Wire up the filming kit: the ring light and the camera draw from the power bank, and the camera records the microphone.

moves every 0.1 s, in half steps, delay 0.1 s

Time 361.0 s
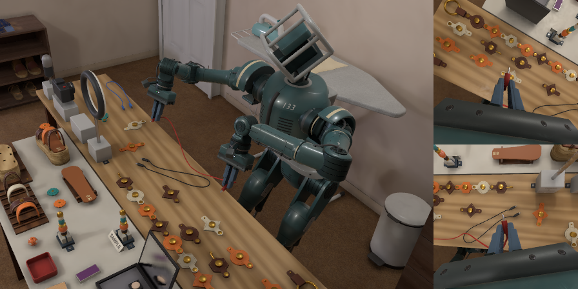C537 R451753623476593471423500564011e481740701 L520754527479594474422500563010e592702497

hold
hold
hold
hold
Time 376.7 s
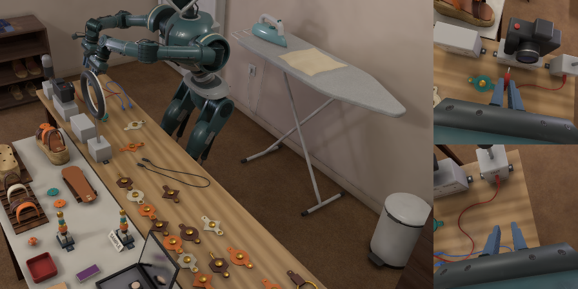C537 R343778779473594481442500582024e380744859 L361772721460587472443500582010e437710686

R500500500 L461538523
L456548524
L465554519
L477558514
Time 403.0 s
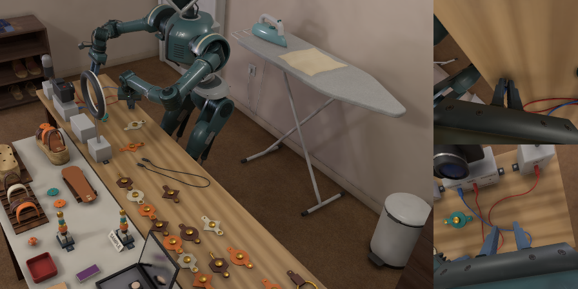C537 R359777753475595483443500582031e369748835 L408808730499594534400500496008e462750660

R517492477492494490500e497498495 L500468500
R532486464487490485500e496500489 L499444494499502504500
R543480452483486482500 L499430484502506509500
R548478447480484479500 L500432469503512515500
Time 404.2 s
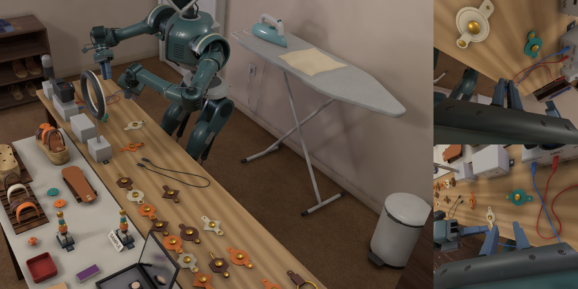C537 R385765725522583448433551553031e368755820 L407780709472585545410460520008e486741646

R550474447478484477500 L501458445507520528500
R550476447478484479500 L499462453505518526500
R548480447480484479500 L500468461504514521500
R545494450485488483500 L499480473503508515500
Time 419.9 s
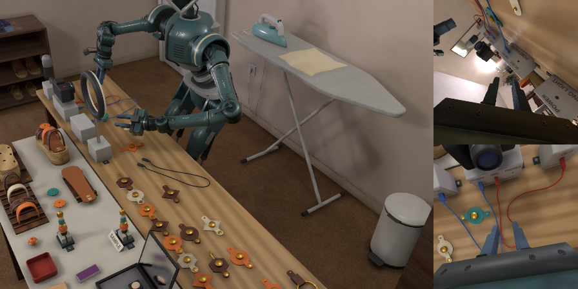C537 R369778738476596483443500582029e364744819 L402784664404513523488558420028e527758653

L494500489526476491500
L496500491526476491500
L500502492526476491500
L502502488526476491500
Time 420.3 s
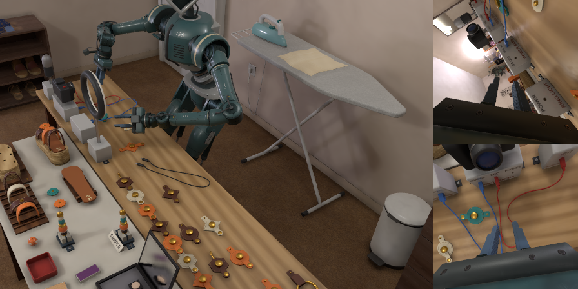C537 R369778738476596483443500582029e364744819 L401784661402516508507574433028e528760654

L505502487527476489500
L507502487527476489500
L507502485525476489500
L509504486525478487500
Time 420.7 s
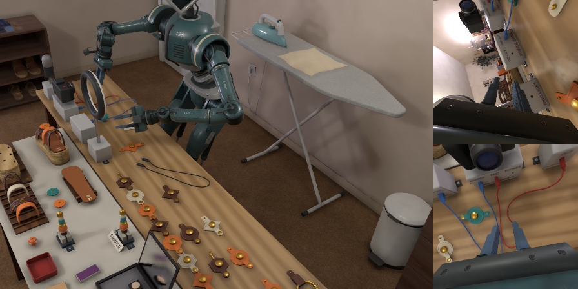C537 R369778738476596483443500582029e364744819 L402784659403524494524584452028e529761655

L511504484527478487500
L513506484527478487500
L516506483525478487500
L518506483526478485500
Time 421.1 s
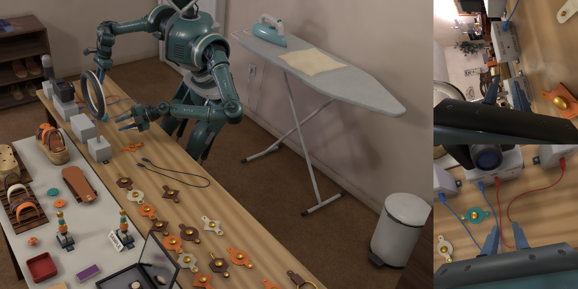C537 R369778738476596483443500582029e364744819 L405786655408536483539589475028e529759654

L518506481526478485500
L521508480528478485500
L521508480528478485500
L521508480526480485500
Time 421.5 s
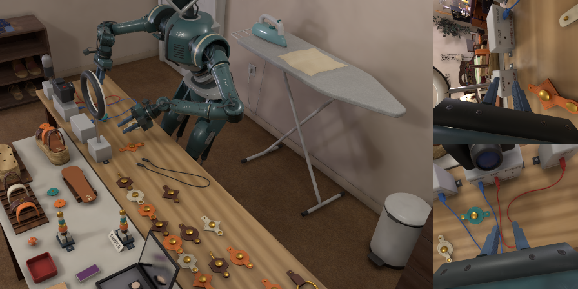C537 R369778738476596483442500582029e364744819 L409787651417550477551586502028e529756653

L523508478526480483500
L523508476526480483500
L524506474526480483500
L526506475526480483500
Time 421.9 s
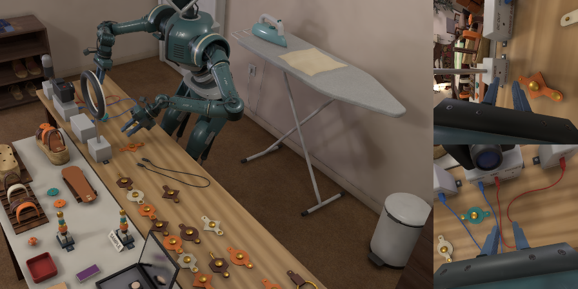C537 R369778738476596483443500582029e364744819 L415789646428565476559576527028e529753651

L526506473526478485500
L526506471526478485500
L528504471526480483500
L528502471526480483500
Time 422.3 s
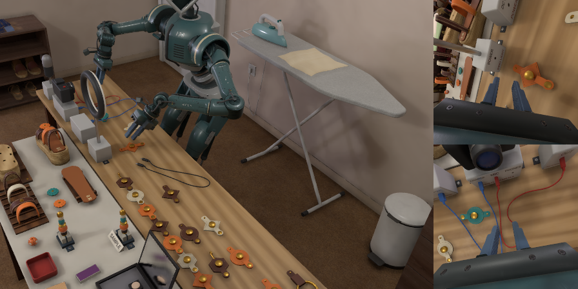C537 R369778738476596483442500582029e364744819 L421790640440578479561561551028e528750650

L531502470528480483500
L531500470528480485500
L533498470526480485500
L535498470526480485500
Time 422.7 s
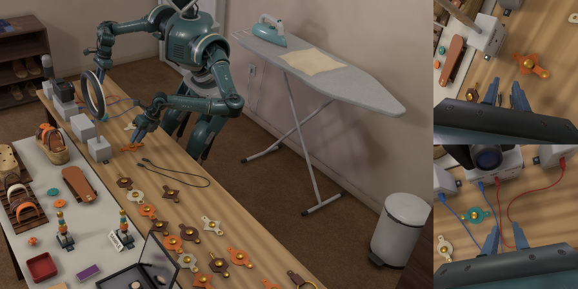C537 R369778738476596483442500582029e364744819 L427790633453587488558540571028e527748649

L532498474526482485500
L520498484516490491500
hold
hold
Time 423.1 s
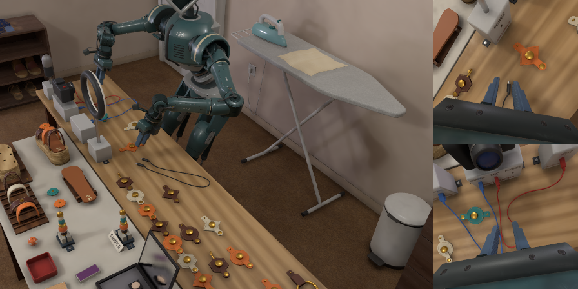C537 R369778738476596483442500582029e364744819 L433789629461592497552524582028e527746648

L500500500500500500500
hold
L502498498502498498500
L514496491513492495500
L528494481524486491500
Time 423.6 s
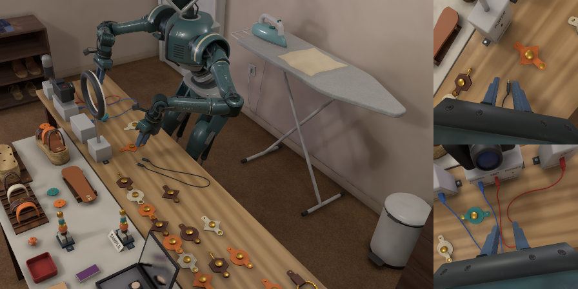C537 R369778739476596483443500582029e364744819 L434789628462593499551522583028e526746648

L535496479529484488500
L532502484527486489500
L518522491518490493500
L507540497
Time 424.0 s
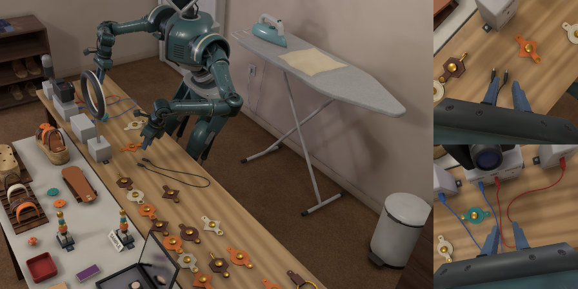C537 R369778738476596483442500582029e364744819 L440789624468594514542501591028e526746647

L500530500
L500512500
hold
L500500500
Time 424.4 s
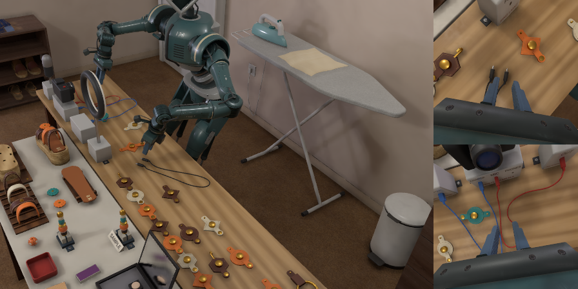C537 R369778738476596483443500582029e364744819 L441794624469594515542500591028e525747648

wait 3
L495528505500496500500
L490556508500492500500
L493558507
L495546503
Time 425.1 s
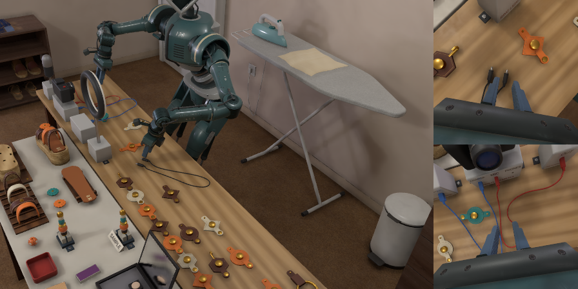C537 R369778738476596483443500582029e364744819 L440800625469594514539500592028e525749649

L498532502
L500520500
L500510500
L500504500
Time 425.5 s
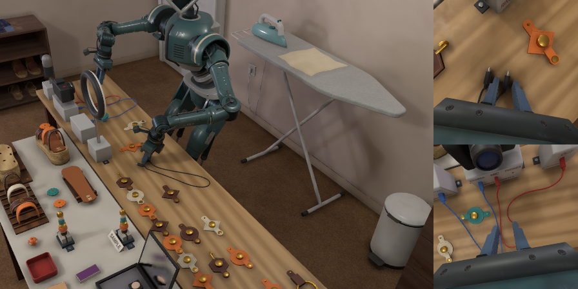C537 R369778738476596483442500582029e364744819 L439808626469594513539500592028e524752649

hold
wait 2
L500504500498500500472
hold
hold
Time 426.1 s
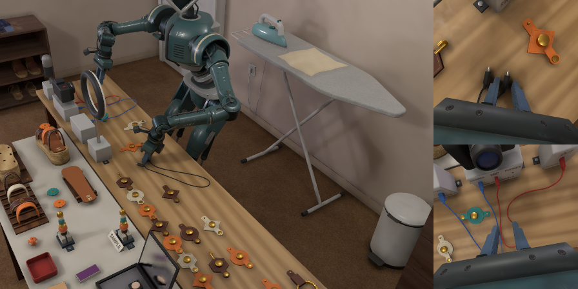C537 R369778739476596483442500582029e364744819 L439808626469594513539500592021e524752649

hold
hold
hold
L500490500
L500468500
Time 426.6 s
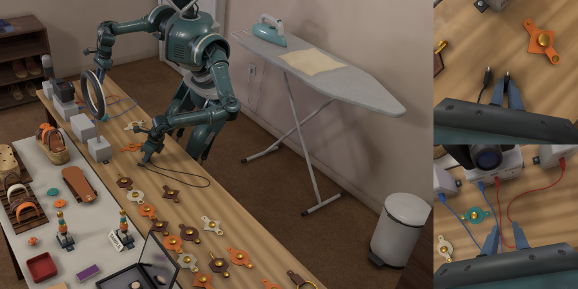C537 R369778739476596483443500582029e364744819 L439808626469594513539500592010e524752649

L500438500
L500416500
L494406507502496500500
L484408517502488500500
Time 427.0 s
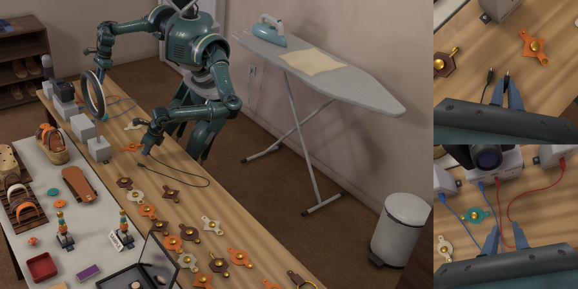C537 R369778738476596483443500582029e364744819 L439796626469594512538501592010e525748648

L467418530500480500500
L452432543500472500500
L445446550502466500500
L444456552502464500500
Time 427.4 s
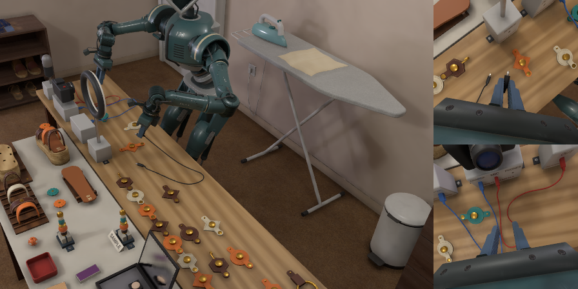C537 R369778738476596483443500582029e364744819 L432778632467594508524501597010e520746646

L444462554500462500500
L444468554500462500500
L442478551502464500500
L444488552502464500500
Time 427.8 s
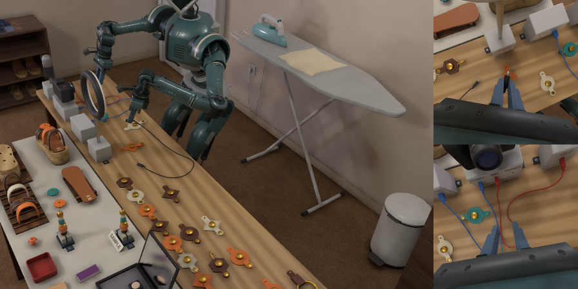C537 R369778738476596483443500582029e364744819 L420769644466594498496501600010e507748645

L444496552500462500500
L444504554500462502500
L446514554502464502500
L446520552502464500500
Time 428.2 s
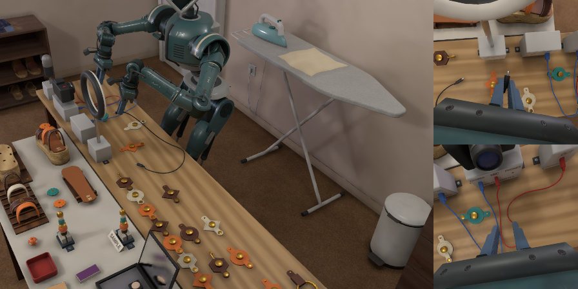C537 R369778738476596483443500582029e364744819 L407768655468594488468501595010e490750648

L450522547502466500500
L459520539500472500500e449502522
L474514525500482500500e469496512
Le487496503
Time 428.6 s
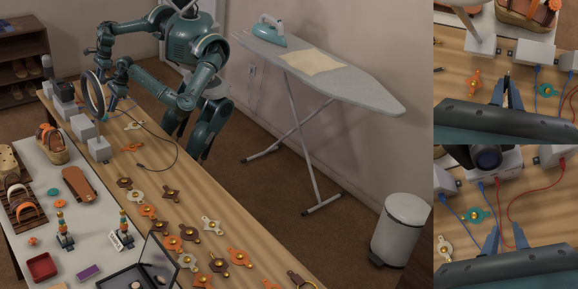C537 R369778738476596483443500582029e364744819 L396772665471594481445500584010e476752653

L498502502
R500500500
hold
hold
hold
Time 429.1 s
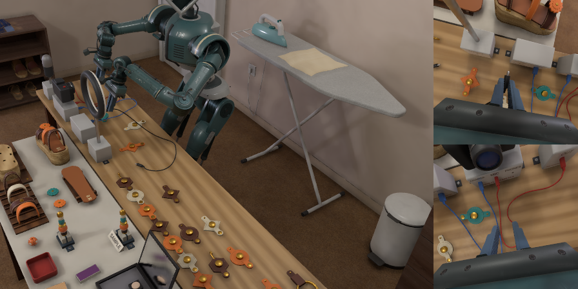C537 R369778739476596483442500582029e364744819 L395773667472594480443500582010e474752654

hold
L488512510
L472524519
L462538525
L459548528
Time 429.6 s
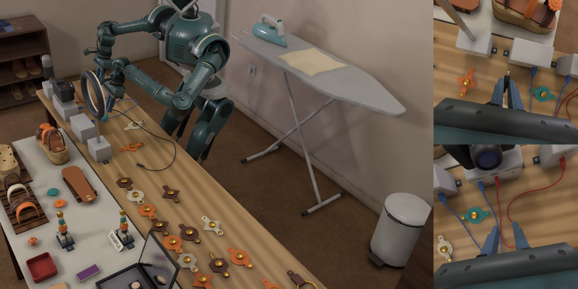C537 R369778739476596483443500582029e364744819 L392776669472594481443500582010e472753655

L467556524500498500500
L476558516
L486558509
L491558506
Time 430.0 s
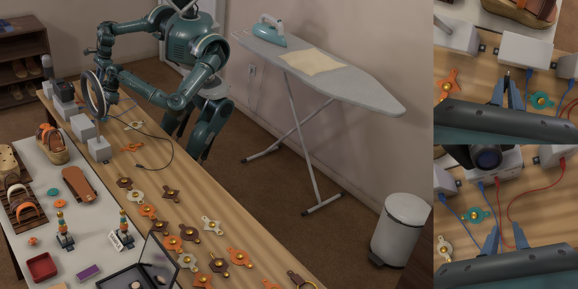C537 R369778739476596483443500582029e364744819 L385788673472594480442500582010e467757660

L493550505
L493538505
L495520503
hold
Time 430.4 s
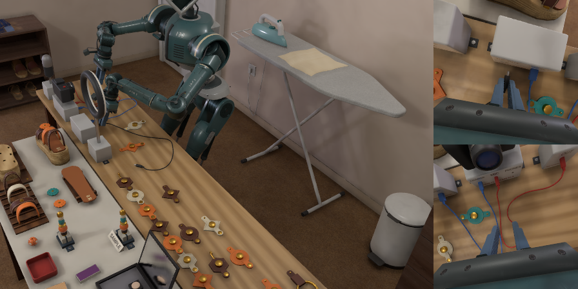C537 R369778738476596483442500582029e364744819 L383799675472594480442500582010e468762663

hold
hold
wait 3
L498500489500502500500
L496502479
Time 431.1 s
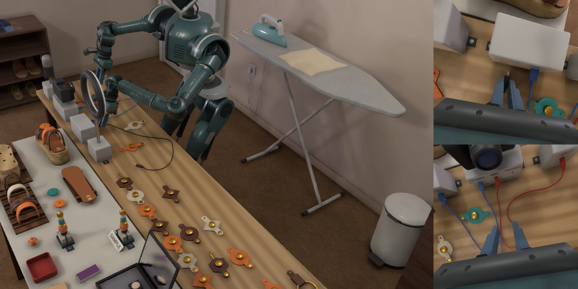C537 R369778739476596483442500582029e364744819 L383799675472594480442500582010e468762663

L494502480
L490500490
L489498494
L491500494
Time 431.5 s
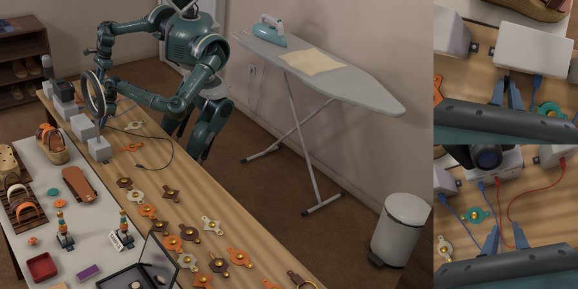C537 R369778738476596483442500582029e364744819 L381800671472594480443500582010e467762663

L489500494500500502500
L487500491
L489500494
hold
